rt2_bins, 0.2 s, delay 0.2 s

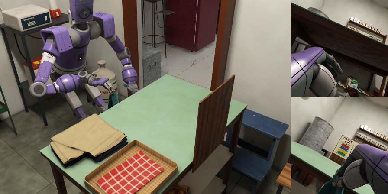R 427 -64 827, 68 23 -69, 69 10 71, 0, tips 17 40 125, 21 53 126, 3 48 126, -13 47 122. L 455 148 643, 55 -78 -30, -78 -34 -53, 44, tips 15 -18 124, 21 -76 125, 4 -77 126, -12 -77 122. Base. Camera 1606 -1075 1766, -56 63 -54, 75 66 -2

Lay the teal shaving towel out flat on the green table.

0 129 133 129 128 128 121 255 128 128 128 128 128 128 128 128 128 128 128 128 124 127 125 116 141 135 140 128 128 128 128 128 128 128 128 128 128 128 128 128 128 128
